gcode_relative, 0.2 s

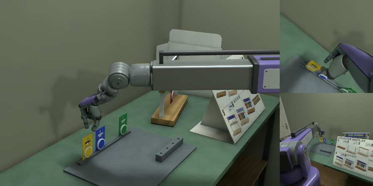R 822 377 131, 0 0 -100, 100 0 0, 1, tips 15 33 122, 16 62 122, 6 36 86, -8 31 78, -18 32 70. Base. Camera 79 1247 697, 50 -79 -36, -84 -54 2

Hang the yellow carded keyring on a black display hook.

G91 G1 X-0.1 Y0.2 Z-15.6 A0.0 B0.0 C0.0 S1.8
